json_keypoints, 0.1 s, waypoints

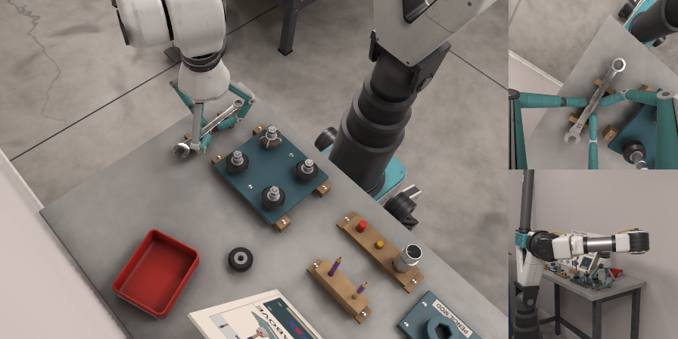R 434 -102 -13, -3 5 -100, -15 99 5, 25, tips 0 -19 167, 16 9 167, -16 9 167. Camera 720 312 705, -36 -37 -86, -77 63 6
{"arm": {"points": [437.7, -107.8, 107.0, 437.6, -124.2, -13.9, 431.0, -79.8, -11.6], "thumb": [0.0, -19.0, 167.2], "index": [16.3, 9.3, 167.2], "middle": [-16.3, 9.3, 167.2]}}

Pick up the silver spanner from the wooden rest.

{"arm": {"points": [437.6, -107.4, 107.3, 437.5, -119.2, -13.4, 432.3, -84.4, -11.7], "thumb": [0.0, -14.0, 167.2], "index": [12.3, 7.3, 167.2], "middle": [-12.3, 7.3, 167.2]}}
